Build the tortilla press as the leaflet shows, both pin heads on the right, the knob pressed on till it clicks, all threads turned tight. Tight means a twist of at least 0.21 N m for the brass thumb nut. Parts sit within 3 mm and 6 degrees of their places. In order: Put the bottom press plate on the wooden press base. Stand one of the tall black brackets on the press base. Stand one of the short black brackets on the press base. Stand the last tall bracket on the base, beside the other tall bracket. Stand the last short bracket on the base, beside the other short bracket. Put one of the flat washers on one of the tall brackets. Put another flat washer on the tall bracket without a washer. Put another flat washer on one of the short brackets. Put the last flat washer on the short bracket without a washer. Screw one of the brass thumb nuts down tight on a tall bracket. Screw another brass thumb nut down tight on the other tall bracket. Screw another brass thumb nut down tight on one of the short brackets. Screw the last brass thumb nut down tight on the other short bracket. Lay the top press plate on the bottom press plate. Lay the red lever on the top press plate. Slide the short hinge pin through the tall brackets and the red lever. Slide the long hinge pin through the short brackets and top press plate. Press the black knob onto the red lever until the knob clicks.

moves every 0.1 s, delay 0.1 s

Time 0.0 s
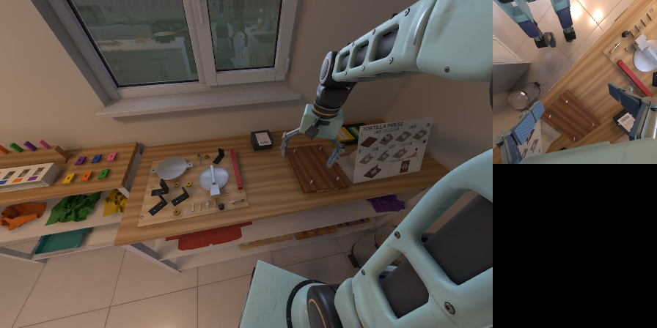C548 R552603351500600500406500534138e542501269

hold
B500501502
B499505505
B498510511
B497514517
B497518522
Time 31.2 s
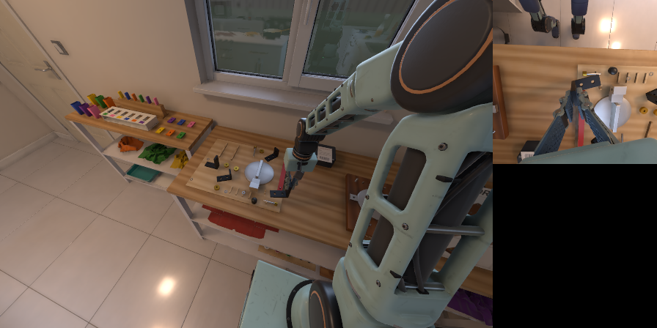C548 R548642352499600500400499503009e547509291

R552496481500506500500
R551496482500506500500
R550496482500505499500
R551496482500506499500
R552496482499506500500
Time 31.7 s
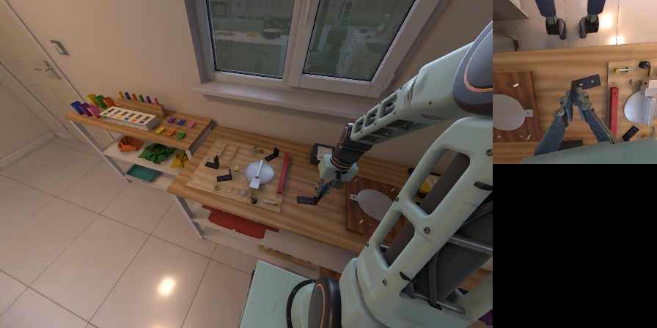C548 R579641341500600500401499514009e555507285

R552497482499506500500
R551498482500505499500
R551498481500505499500
R550498482500506500500
R552499482500506499500
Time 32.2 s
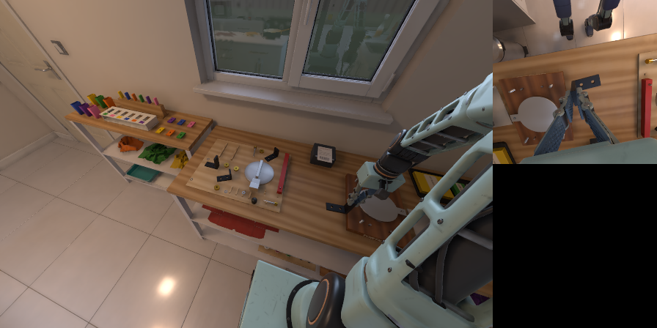C548 R607640330499600500403499525009e565508283

R551500482500506499500
R548501483500506499500
R543503485500505500500
R536505487500504500500
R524508492
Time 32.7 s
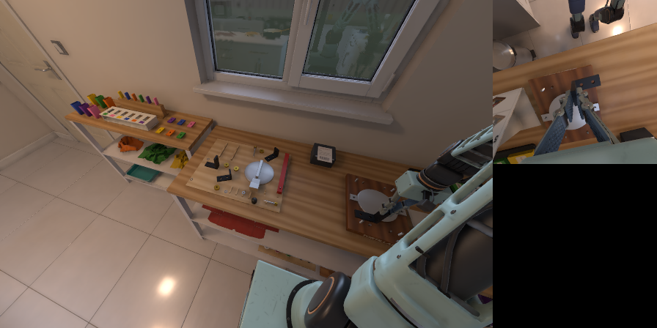C548 R633641321499600500406499535009e577513283

R512511496500501499500
R504510499500501499500
R501508499
hold
R500500500
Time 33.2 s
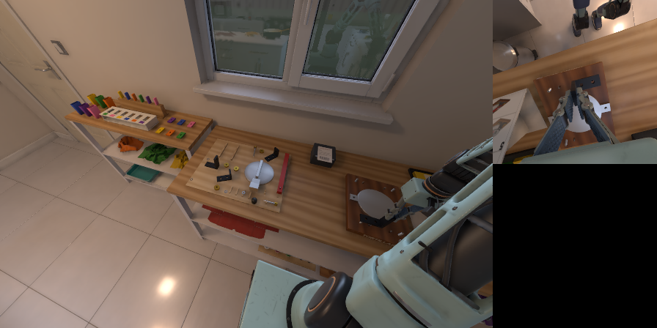C548 R638646319500600500407500537009e583517285

hold
hold
R498504500501500500500
R497508500502500501500
R498510499
R500509500
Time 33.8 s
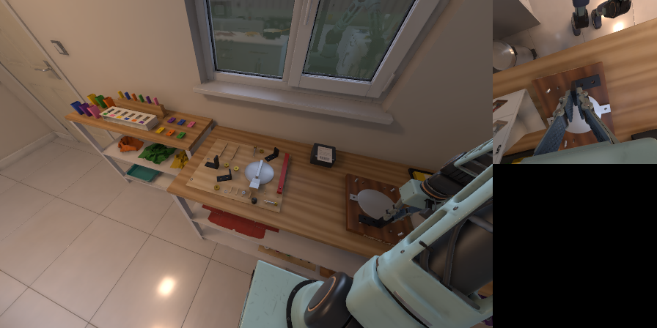C548 R637649319499600501407499537009e584517285

R499509500
R499509500
R499508500
R500507500
R500503500
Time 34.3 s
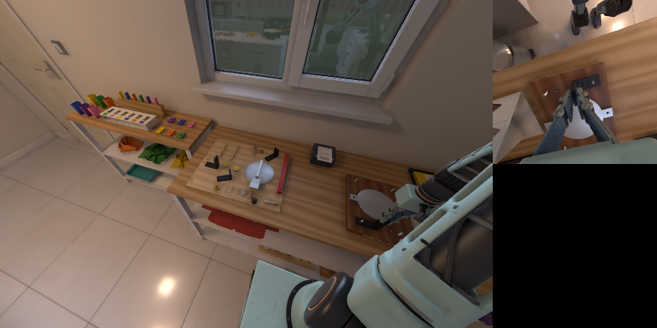C548 R637654319499600501407499537009e586520287

hold
hold
R499500501500500500510
R499500501500500500507
R500500500
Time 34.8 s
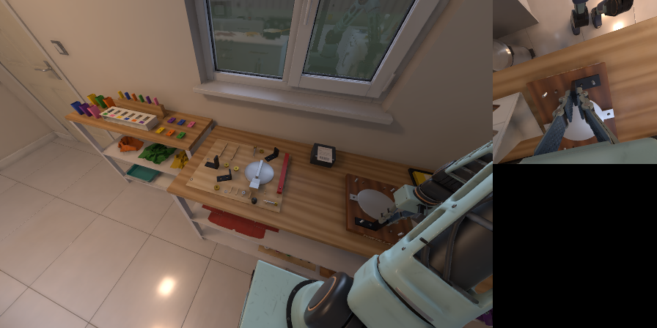C548 R637655319499600501407499537014e587520287

hold
R500496500
R499487500
R495477502
R487470505500498500500
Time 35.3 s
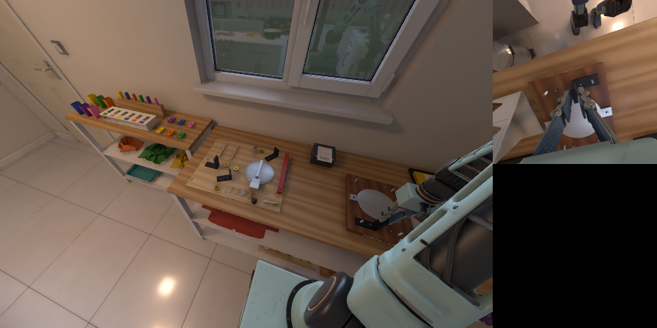C548 R637651319499600501407499537016e585519286

R474471511500496500513
R460478518500496500500
R452487521499495500500
R450493522499495500500
R449497523500495500500
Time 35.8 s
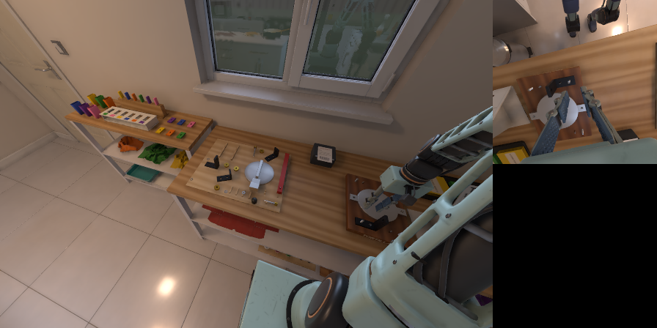C548 R618639328500600501405500530030e572510283

R449500523500495501500
R449502523500495501500
R449503523500495501500
R448504523500495500500
R450505522500495500500
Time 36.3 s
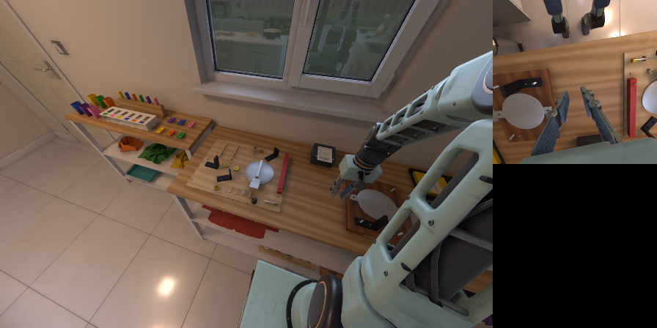C548 R590640341500600501402500521030e561508285

R450505522500495501500
R450505523500495501500
R449505523500494501500
R448505523500494501500
R450505522500495500500
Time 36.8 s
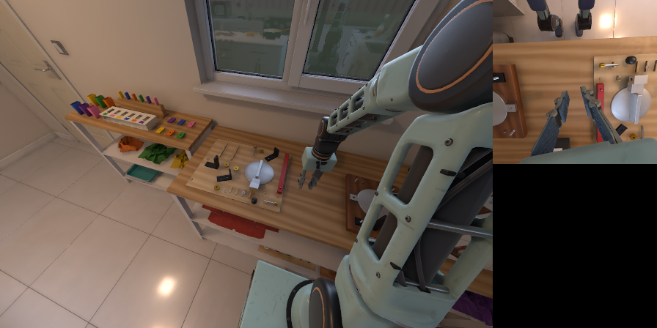C548 R562643354500600500401500510030e552510292

R449505522501495500500
R449505522501495501500
R449504523500495501500
R450505523500495500500
R449505523501495500500
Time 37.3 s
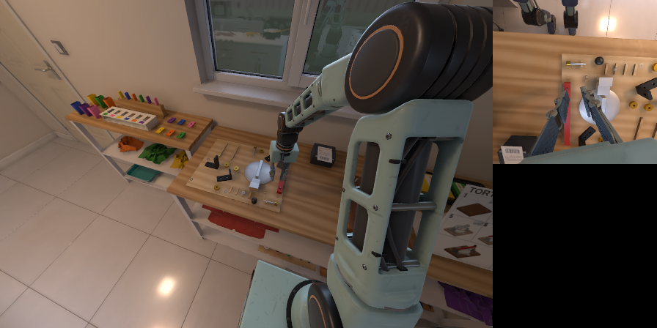C548 R534645367500600500400500501030e542515301

R449505522501495501500
R450506522500495501500
R449507523500495500500
R449507523501495500500
R450508522501495500500
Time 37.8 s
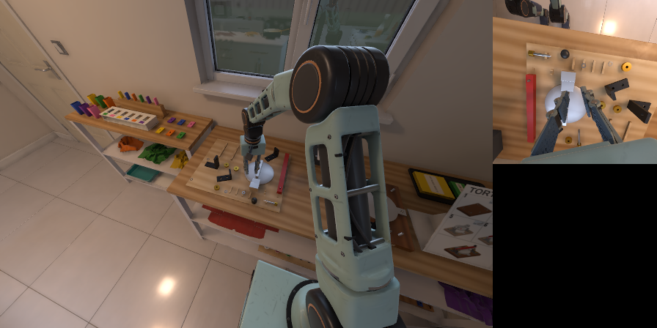C548 R506649379500600499400500491030e530524312

R454509521501495501500
R458511519501495501500
R467511515
R477510510500498500500
R488509506500498500500
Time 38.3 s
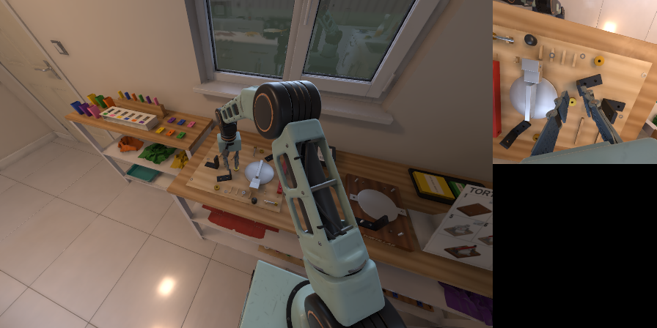C548 R485654389500600500401500484030e518538321

R495507503
R499503501501499501500
hold
hold
R500506500
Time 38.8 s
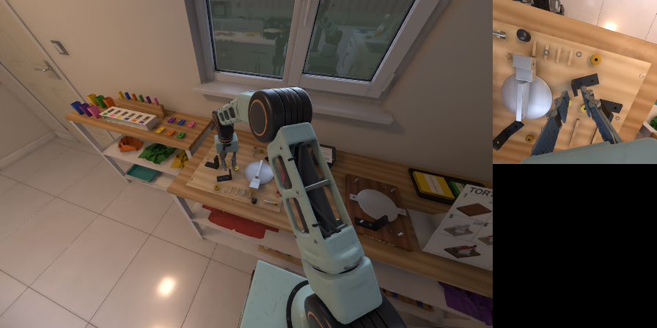C548 R481657391500600500402500481030e516542323

R501513501
R501516501
R501515501
R500514500
R500514500
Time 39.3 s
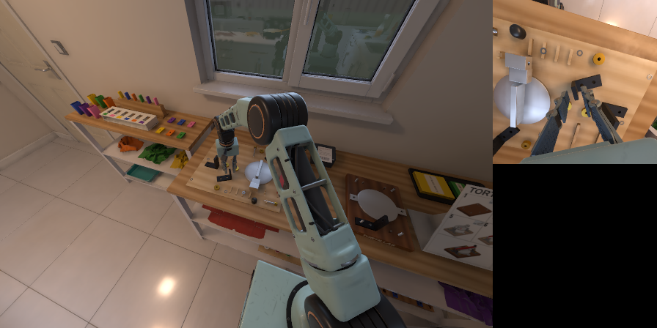C548 R482663391500600500402500481030e515545325

R500511500
R500508500
R500505499
hold
hold
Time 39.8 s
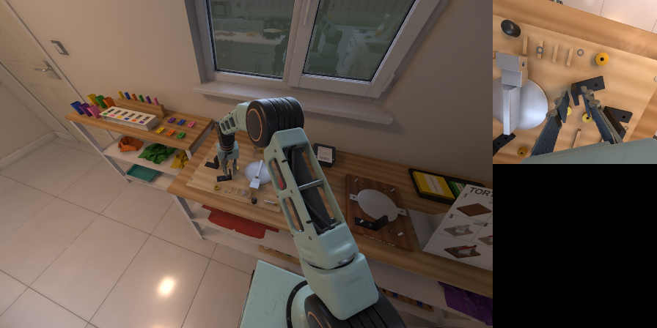C548 R482668391500600500402500481030e515548326

R499499500500501500470
hold
R500500500
hold
hold
